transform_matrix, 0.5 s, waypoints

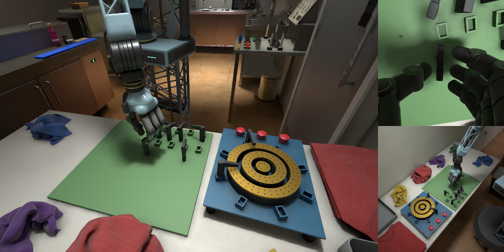R 500 340 108, 0 3 -100, 2 100 3, 27, tips 0 -26 176, 30 24 178, 0 24 178, -30 23 178. Camera 889 744 533, -70 -39 -60, -47 88 -3
matrix: -1.000 0.019 -0.004 0.500 0.019 0.999 0.029 0.340 0.005 0.029 -1.000 0.108; gripper: 0.027; thumb: 0.000 -0.026 0.176; index: 0.030 0.024 0.178; middle: 0.000 0.024 0.178; ring: -0.030 0.023 0.178

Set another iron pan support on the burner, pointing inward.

matrix: -1.000 0.027 -0.004 0.500 0.027 0.999 0.029 0.341 0.005 0.029 -1.000 0.080; gripper: 0.011; thumb: 0.000 -0.017 0.176; index: 0.030 0.017 0.178; middle: 0.000 0.017 0.178; ring: -0.030 0.014 0.178
